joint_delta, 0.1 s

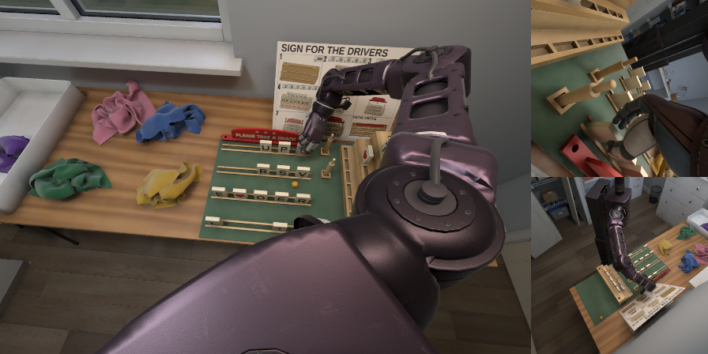R joints 72 66 -112 69 -44 72 12, 381 -363 70, 28 26 -92, -79 61 -7, 26, tips 13 20 104, 20 58 105, 6 58 106, -8 34 55, -18 33 50. Torso joints 736. Base. Head -32 64. Camera 103 -36 655, 37 -23 -90, -53 -85 0

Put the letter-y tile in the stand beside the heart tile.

R485490502484506495488500t500500500i499500499m499499499l500500499 B500500500
